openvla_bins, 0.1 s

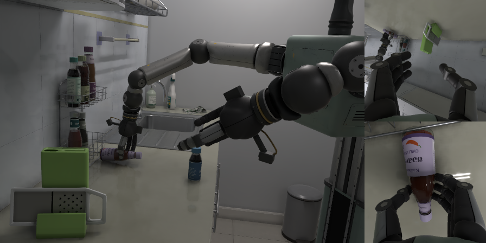R -237 133 1427, -18 96 23, 18 -19 96, 42, tips 0 -35 145, 23 27 147, 0 25 147, -23 17 145. L 28 31 689, -72 35 61, -53 29 -80, 60, tips 0 40 145, 23 -37 146, 0 -38 147, -23 -38 146. Base. Camera 502, 6 -97 -22

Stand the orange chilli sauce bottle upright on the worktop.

131 121 126 121 134 130 55 128 128 128 128 128 128 128 128 128 128 128 128 128 128 128 128 128 128 121 128 128 128 128 128 128 128 128 128 128 128 128 128 128 128
